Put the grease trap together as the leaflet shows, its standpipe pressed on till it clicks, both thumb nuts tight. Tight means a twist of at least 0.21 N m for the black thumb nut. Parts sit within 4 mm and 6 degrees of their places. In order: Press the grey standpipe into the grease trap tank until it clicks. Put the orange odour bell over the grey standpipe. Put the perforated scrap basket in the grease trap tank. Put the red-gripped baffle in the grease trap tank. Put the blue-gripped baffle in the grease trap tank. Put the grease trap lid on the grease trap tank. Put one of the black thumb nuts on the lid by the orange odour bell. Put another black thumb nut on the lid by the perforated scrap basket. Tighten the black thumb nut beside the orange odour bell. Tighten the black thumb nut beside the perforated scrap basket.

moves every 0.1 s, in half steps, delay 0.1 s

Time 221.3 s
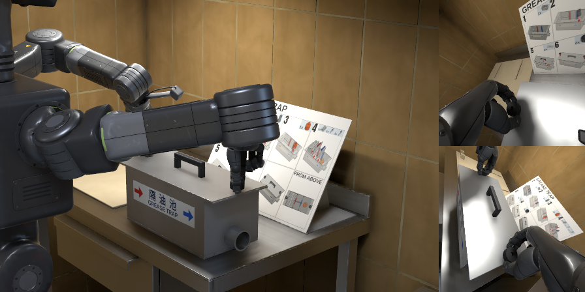C517 R510646631500600500509500600027t515526625i524568626m507568626r490540566l479539560e509581530 L456646695500600501491501400028t515474625i524432625m506432626r490460566l479461559e389586713

R496498498499568498500t503527490i498486495m499487494e509526506 L497498499500568500500t501483495i499507498m500508497r500500497l500500498
R498496501500580500500t504524491m500487495r500500497 L496498498500580500500t502474491i498511496m500512496
R498496501500590500500t504525491i498484495m500486495r500500497l501500497 L497498499499588498500t502475491i498513496m500512496r500500497l501500497e412504521
R500496500500598500500 L497498499499596498500t501475491i498514496m500513495r500500497
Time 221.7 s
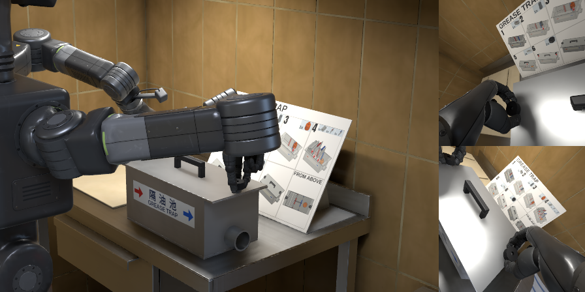C517 R510647631500600499548501588023t514529624i524567625m506567625r490540563l479539557e511585532 L456647695499600500451500413024t516472624i524433625m506433625r490460564l478461558e378587717

R500496500500600500500r500500497 L497496499499600498500r500500497l501499498
R502496499500602500500t507524492i497487496m499487495r500500497l500500498 L499498498499602498500t498475491m500512496r500500497l500499498e426508506
R501496497499598498500t509522493i497489497l500500498 L500498496500596500500r500500497l500500498
R501496494499590498500t512521493i497490497m499488495r499501498l500501498 L499498494500588500500t495476491l500500498
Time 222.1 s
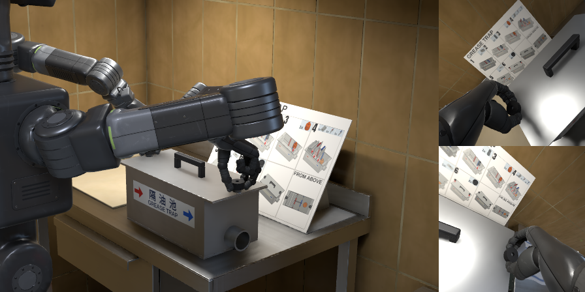C517 R510647632499600500595501530022t508529624i525565625m507568625r491540559l479539554e513581553 L455647696499600500404499471022t521471624i523432625m506435624r490460560l479460555e359588719

R500498496501466502500t515522493 L500498496500468500500t493476491m500510496r500499497l500499498
Rt516522493m499490496r499501499l500501499 Lt490476491l500499498
R497496495t517522493m499491497r500501499l500501499
hold
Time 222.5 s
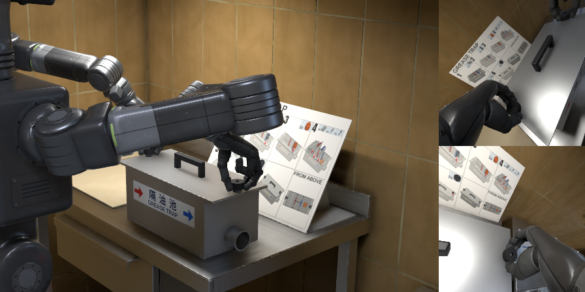C517 R510647630499600500594501535023t513528624i525567625m506565624r490540558l479540552e513582548 L455647695499600500405499467023t516471624i524433625m505433625r490459557l478459552e360588719

Rt508522493i497486496m500493498r500501499l500501499 Lt498476491m500513495r499499499l500499499
R496498505500506500500t508521494r500501499 L498498501500506500500t498478492i499512496m501512496
R497498502500518500500i497487497e499492522 L500498500500518500500t498479493m501511497r499498499
R497498502500528500500t510520494r500502499 L500498500500528500500t497479493i499511497
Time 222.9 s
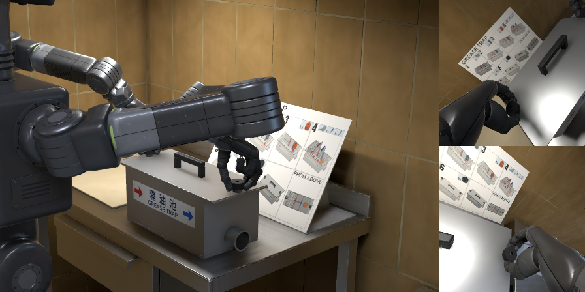C517 R510647631499600500594501534023t513528624i524567625m506565625r490542556l478541551e513582550 L456647695499600500406499467023t516472624i524434625m506434625r490458556l478458551e360588719

R497498502500534500500i498488497m500493498 L497498499500532500500m500510497
R497498502500526500500t512518495i498489497m500494498 L496498498500526500500t494479493i498510497m500509497
R498498501500514500500t513517495i498490497 L498498497
Rt513516496
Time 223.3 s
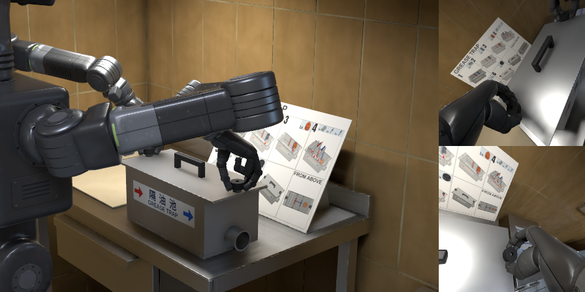C517 R510647631499600500599501516023t510528624i525566626m506566625r490543556l478542551e513581555 L455647695499600500401499484023t519472624i524433625m505435625r490457556l478458551e358589719

R497498499t513515496i497492498m500494498
Rt513514497m500495498 Lt491478492i499512496
R499498498500500500500
hold
Lt490478492i499512497
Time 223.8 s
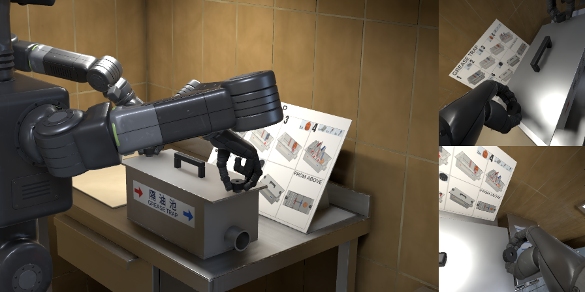C517 R510647631500600500599500516023t510528624i524566626m506566625r490543556l478542551e513581554 L455647695499600500401499484023t519472624i524433625m505435625r490457556l478458551e358589719

hold
Rt511512497i498493498m499496498
R497498499500500500500t505505499i499497499m500498499 Lt489477491m501509496
R497498499501498502500t500499500i500501500m500501500
R497498499501494502500t500499500i500501500 Lt489478492
R497498499501492502500t501498500i500502500m500502500
R497498499500490500500t501498500i500502500m500502500
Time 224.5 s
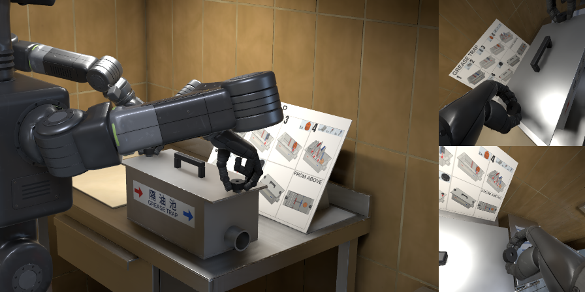C517 R510647631499600500598501519027t508526624i524568626m506567625r490543556l478542551e513581553 L455647695499600500401499484023t518472624i524433625m505435625r490457556l478458551e358589719

R497498499500492500500t501495500i500504500m500505500
R499498498500494500500t503494500i500505500m500507500r500499502l501498503
Rt504496500r500498506l500498505
Rt504498500m500501500r500498504l500499504
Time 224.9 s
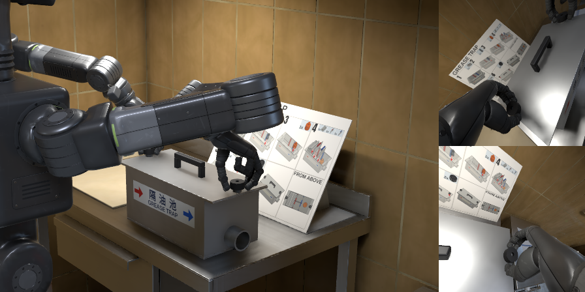C517 R510646631499600500597501524037t511521624i524572626m506574625r490542557l479540552e513581552 L455647695499600500401499484023t518472624i524433625m505435625r490457556l478458551e358589719

Rt503500500r500498506l500499502
Rr500499505l500500502
Rt501501500i500499500r500499505l501499504
Rt501505499i500496499m500498499r500500502
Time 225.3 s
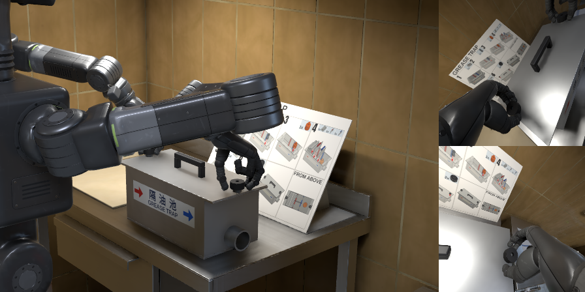C517 R510647631499600500597501524038t514520624i524574626m506573625r490540563l478539556e513581552 L455647695499600500401499484023t518472624i524433625m505435625r490457556l478458551e358589719

Rt501500500i500499500m501500500r500500501
Rt501504500i500497500m500498500
Rt500501501i500497500m500497501
R499496498t500503501i500495500m500496501
Rt500503500i500495500m500495500
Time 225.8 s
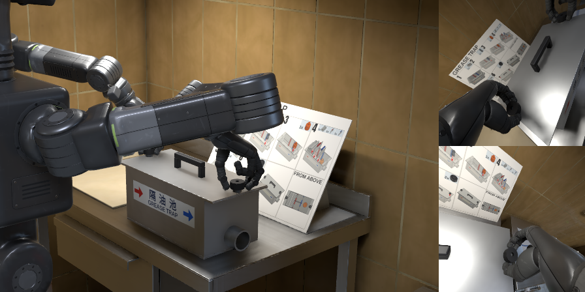C517 R510647631499600500597501524031t515524624i524569625m506571625r490540566l479539559e513581552 L455647695499600500401499484023t518472624i524433625m505435625r490457556l478458551e358589719

Rt500505500i500495500m500494500
R498498497500502500500t500505500i500499500m500497500
Rt500507499i499496499m500496499
R498498497500506500500t501517495i498491497m500492496r500500498l500501498
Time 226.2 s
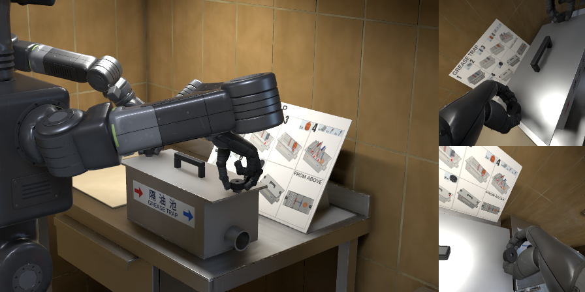C517 R510646631499600500597501523026t515526625i524567626m506568626r490540566l479539559e513581552 L455647695499600500401499484023t518472624i524433625m505435625r490457556l478458551e358589719

R499498498500516500500t502524491i498486495m499487494r500500497l501500497
R499498498500524500500t502522492i498487496m499488495l501500497
R499498498502526499500t503524492i498486496m499487495r500500497l501500497
R498498497502528499500t504526491i498486496m500486495r500500497
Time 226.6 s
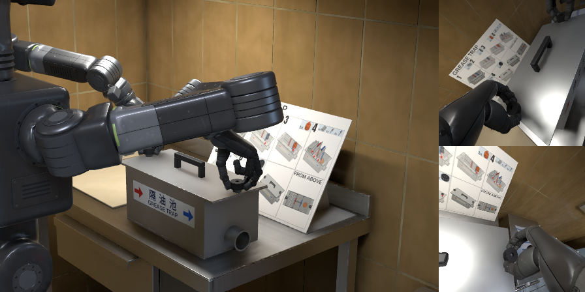C517 R510646632499600500599501512023t513528624i524565625m506567625r491540563l479539556e513581556 L455647695499600500401499484023t518472624i524433625m505435625r490457556l478458551e358589719

R500498496500528500500t506526491l500500498
R500498496498528501500t507525492r500500497l500500498
R500498496498528501500t508523493i497489497m499487495l500500498e496492528
R499498494500524500500t509522493i497490497r499501497l500501498
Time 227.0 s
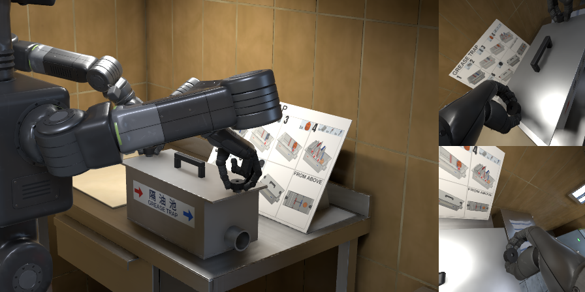C517 R510646632499600500600501494023t510528624i525564625m507567625r491540560l479539553e513581561 L455647695499600500401499484023t518472624i524433625m505435625r490457556l478458551e358589719

R499498494500516500500t511520495i497491498m499488496
R499498494t512518495i497492497m499489496
Rt513517496i497492498r500501499l500501499
Rt513515496i498493498m499491497
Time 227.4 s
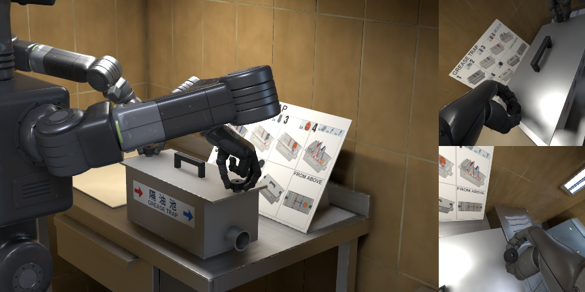C517 R510646632499600501599501485023t509528624i525564625m507567626r490541557l479540552e512581563 L455647695499600500401499484023t518472624i524433625m506435625r490457556l478458551e358589719

R498498497500500500500r500501499l500501499
Rr500501499
Rl500501500
hold
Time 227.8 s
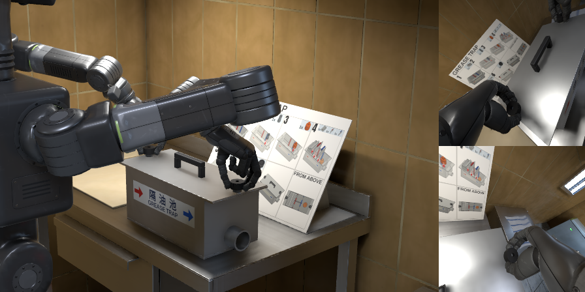C517 R510646632499600501599501486023t510528624i525564625m506568626r490542556l478542551e512581563 L455647695499600500401499484023t517472624i524433625m506435625r490457556l478458551e358589719

R499498498500500500500i497492498r500501499
hold
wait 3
R500498496500500500500t507508499i499496499m500494499
R499498494500498500500t501501500i500499500m500499500
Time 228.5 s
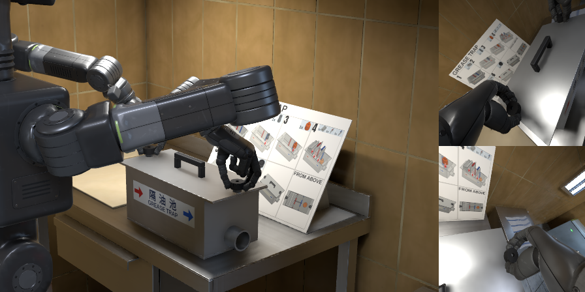C517 R510646632499600501599501487023t510528624i524564626m506568626r490543556l478542551e512581563 L455647695499600500401499484023t517472624i524433625m506435625r490457556l478458551e358589719

R499498494500496500500t500499500i500501500m500501500
R499498494498494501500t500499500i500502500m500502500
R499498494498492501500t500498500i499502500m500502500
R498498497500492500500t500498500i499502500m500503500
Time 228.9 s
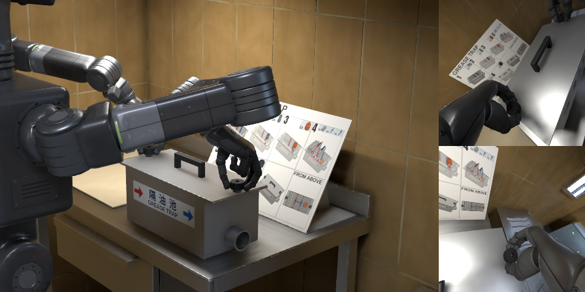C517 R510646631499600500600501492028t510525624i525567626m506570626r490543556l478542551e513581561 L455647695499600500401499484023t517472624i524433625m506435625r490457556l478458551e358589719

R498498497500494500500t502494500i499508499m500505499r500498502l500499501
Rt503495500i499508499m500503499r500498506l501498505
Rt504497500r500499505l500499503
Ri500501500r500499503l501499506
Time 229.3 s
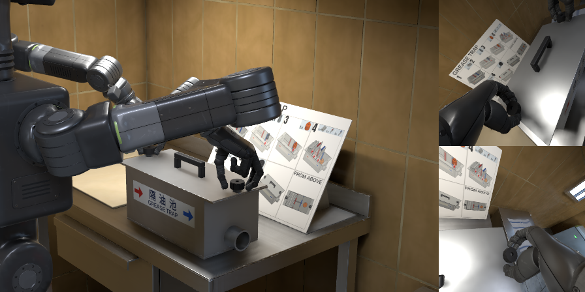C517 R510646631499600500600501495039t513520624i524575625m506574625r490541560l478540555e513581560 L455647695499600500401499484023t517472624i524433625m506435625r490457556l478458551e358589719

Rt502500500r500500502l500499504
Ri500498500r500500502
Rr500500502l500500502
Rr500500502
R500498500r500500502l501500501
Rr500500502
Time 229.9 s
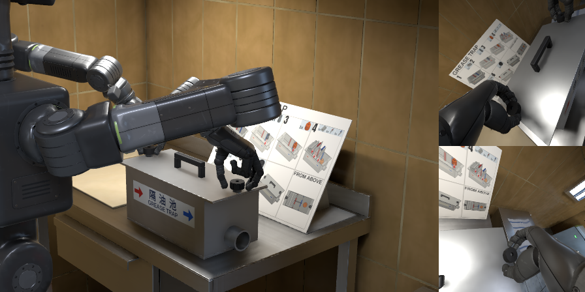C517 R510646631499600500600501495038t514520624i524573625m506574625r490540564l478540559e513581561 L455647695499600500401499484023t517472624i524433625m506435625r490457556l478458551e358589719

Rr500500502
hold
R498498497
R498490497t501497500i500503500m500503500 L498498497500502500500t494489497i499506499m501504499
R498472497 L498498497500498500500t500499500i500501500m500501500
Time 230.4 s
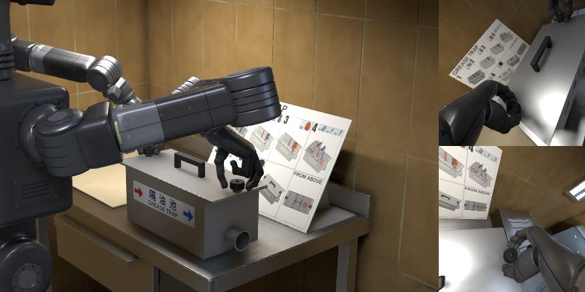C517 R510646631499600500600501495039t515520624i524574625m506574625r490540566l479539560e513580561 L455647695499600500401499484023t517472624i524433625m506434625r490457556l478458551e358589719

R498456497t500496500i500503500m500503500 L498498497500496500500t500501500i500499500m500499500
R498448497t500498500i500502500 L498498497500494500500t500501500i500499500m500498500
R495448491t500498500i500502500m500502500 L500490496500494500500t499500500m500500499
R492448486e493476485 L500472496t499500500m500499500
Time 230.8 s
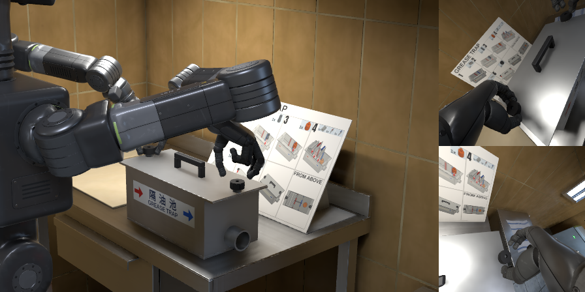C517 R510638631499600500600501494045t515517624i524577625m506577625r490540566l479539560e512578559 L455646695499600500402499480027t518474624i524431626m505432625r490457556l478458551e358589719

R487456480500492500500t500498500i500502500m500502500e493476474 L498456497t499506500i500495500m500495500r500500501l500500501
R485464476500482500500t500498500m500502500 L496446498t498511500i500491500m501489500r500502504l501502503
R481472469500472500500t500497500i500503500m500503500 L491446496t498505500i500496500m501495500l500501502
R476472461500466500500 L487448494t499506500i499495500m501494500r500501502l501502505
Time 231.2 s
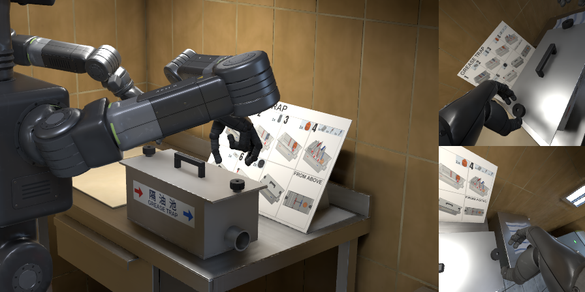C517 R507630627499600500600501503050t515515624i524579625m506579625r490540566l479539560e511573554 L455638695499600500402499479041t517481624i524425626m506425625r490458558l478459553e358586719

R472472451500464500500t500497500i500503500m500503500 L480456491500494500500t499502500m500499500r500501505l500501503
R469472449500464500500 L475464490500482500500t499504500i500496500m500496500r500501505l500500503
R469474449500466500500t500497500i500503500m500503500 L467470488500472500500t499503500l500500502
R470476455500468500500 L456472482500466500500t500504500i500497500m500497500r500500502e481474493
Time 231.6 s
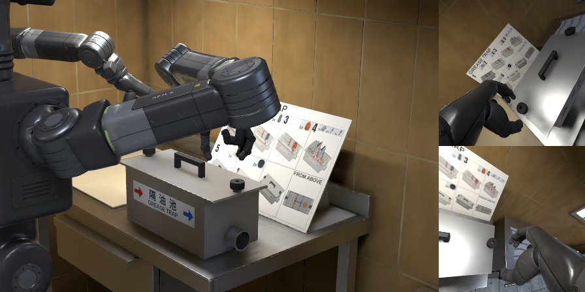C517 R502625618500600500596501527056t515512624i524582625m506582625r490540566l479539560e510574540 L451630693500600500404500472048t515484625i524421626m506421625r490460564l478460557e355583718

R476482465500476500500t500498500 L450474479500464500500t500504500i500497500m500497500r500500502l501500502
R483486475500484500500 L444472478500464500500m500497500
R491492485499490503500 L445474480501466502500t500503500i500497500m500497500l501500501
L452478483499468503500l500501501
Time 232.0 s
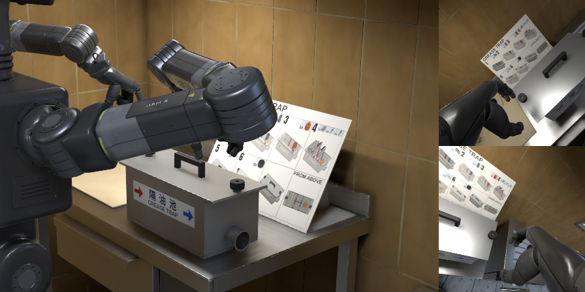C517 R498621611499600500590501543059t515510624i524584625m506584625r490540566l479539560e507577528 L439624689500600500416500446056t515489625i524418626m506417625r490460566l479460559e350577716

L463482485498474501500t500502500m500498500
R501500502500500500500 L475486490500482500500
L484492493501490502500
hold
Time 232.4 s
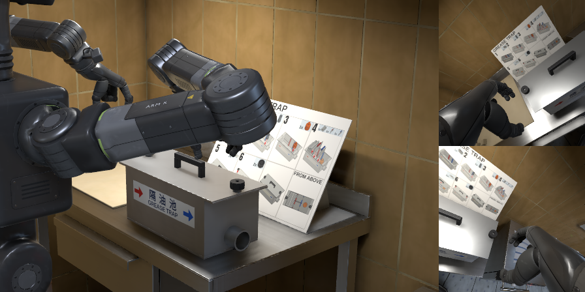C517 R498621611499600500590501543059t515510624i524584625m506584625r490540566l479539560e507577527 L433622686500600500424500435059t515490625i524416626m506416625r490460566l478461559e349575715

Ll501500500
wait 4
L498500501
R498498501
hold
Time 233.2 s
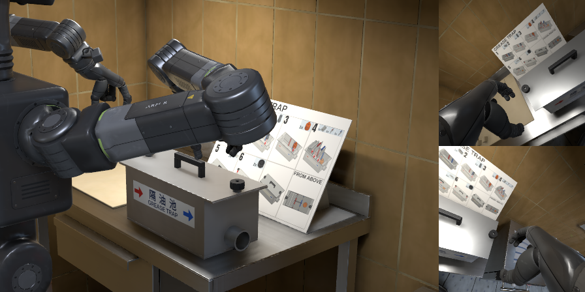C517 R498621611499600500590501543059t515510624i524584625m506584625r490540566l479539560e507577527 L433622686499600500424500435060t515490625i524416626m506416625r490460566l479461559e349575715

hold
R500498500
hold
hold
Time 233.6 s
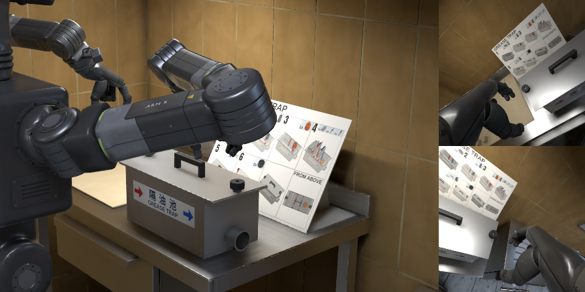C517 R498621611499600500590501543059t515510624i524584625m506584625r490540566l479539560e507577528 L433622686499600500424500435060t515490625i524416626m506416625r490460566l479461559e349575715

hold
hold
hold
hold
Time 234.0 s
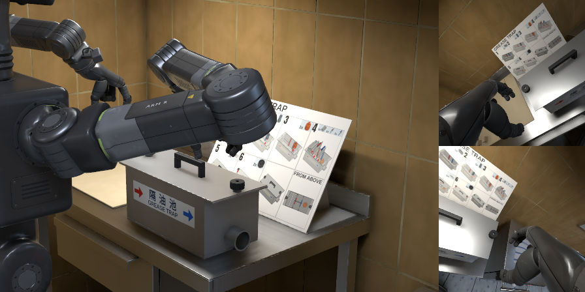C517 R498621611499600500590501543059t515510624i524584625m506584625r490540566l479539560e507577528 L433622686499600500424500435060t515490625i524416626m506416625r490460566l479461559e349575715

done
